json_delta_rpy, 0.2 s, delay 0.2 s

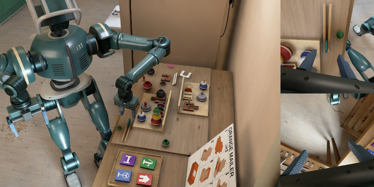R 392 -278 261, 0 0 -100, 0 100 0, 110. L 382 163 85, -5 8 -100, -83 -56 0, 56. Base. Camera 1287 -308 1088, -65 39 -65, 53 85 -2

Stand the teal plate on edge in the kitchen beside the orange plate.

{"left": {"position": {"x": 0.6, "y": 0.6, "z": -2.8}, "rotation": {"roll": -0.7, "pitch": -1.1, "yaw": 2.4}}}
